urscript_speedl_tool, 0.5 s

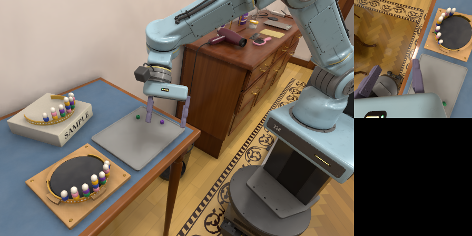R -27 342 431, -7 77 -64, -99 0 11, 72. Camera 1289, 6 61 79, 99 -10 0

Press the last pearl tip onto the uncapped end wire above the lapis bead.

halt
